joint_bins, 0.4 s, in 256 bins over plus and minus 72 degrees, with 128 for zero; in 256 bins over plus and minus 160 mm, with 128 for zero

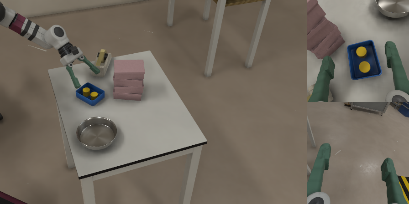R joints -12 30 93 -89 30 -69, 449 -267 135, 84 40 -37, 44 -90 2, 100. L joints -35 60 75 -37 30 -97, 296 531 97, 72 -15 -67, -20 -98 0, 100. Torso joints 728. Camera 962 -435 1071, -26 68 -69, 91 40 5

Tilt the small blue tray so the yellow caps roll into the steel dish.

128 128 128 128 128 128 255 137 113 113 130 135 111 255 128
